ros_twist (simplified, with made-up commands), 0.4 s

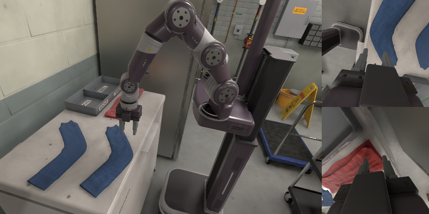R 570 -268 903, 14 8 -99, -39 -91 -12, 41. L 397 304 973, 1 0 -100, 100 9 1, 44. Base. Camera 178 867 1484, 14 -83 -54, -97 -23 10

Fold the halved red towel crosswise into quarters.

right_twist: {linear: {x: -0.026, y: -0.002, z: -0.010}, angular: {x: -0.05, y: -0.07, z: 0.81}}
right_gripper: {position: 0.045}
left_twist: {linear: {x: 0.000, y: 0.000, z: 0.000}, angular: {x: 0.00, y: 0.00, z: 0.00}}
left_gripper: {position: 0.044}
cmd_vel: {linear: {x: 0.000, y: 0.000}, angular: {z: 0.000}}
